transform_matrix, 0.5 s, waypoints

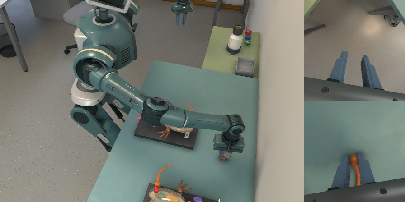R 603 -341 15, -1 -1 -100, -100 -5 1, 17. L 328 441 172, 0 -1 -100, -89 -46 0, 27. Base. Camera 421 -1053 1014, -12 70 -71, 98 18 1
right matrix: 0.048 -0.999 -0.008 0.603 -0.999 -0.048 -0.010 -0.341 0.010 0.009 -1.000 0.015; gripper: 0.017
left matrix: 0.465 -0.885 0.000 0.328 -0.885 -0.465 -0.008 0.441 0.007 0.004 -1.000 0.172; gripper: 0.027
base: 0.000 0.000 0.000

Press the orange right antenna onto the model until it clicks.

right matrix: -0.310 -0.951 -0.010 0.584 -0.951 0.310 -0.008 -0.335 0.011 0.007 -1.000 0.046; gripper: 0.008
left matrix: 0.465 -0.885 0.000 0.329 -0.885 -0.465 -0.008 0.441 0.007 0.004 -1.000 0.172
